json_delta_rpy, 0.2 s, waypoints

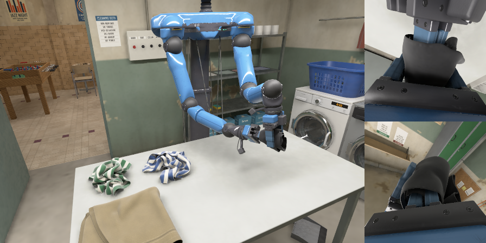R 682 105 1047, 84 53 15, -31 68 -66, 8. L 687 111 1036, 17 11 -98, -53 85 0, 71. Base. Camera 1395 -415 1476, -91 16 -39, 19 98 -3

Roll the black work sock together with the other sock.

{"right": {"position": {"x": -2.3, "y": -1.9, "z": -0.4}, "rotation": {"roll": 0.1, "pitch": 0.1, "yaw": -0.1}, "grip": 0.00}, "left": {"position": {"x": -0.5, "y": 0.5, "z": -0.1}, "rotation": {"roll": 0.1, "pitch": 0.1, "yaw": -0.1}, "grip": 0.74}, "base": {"forward": 0.0, "left": 0.1, "turn_left": 0.0}}
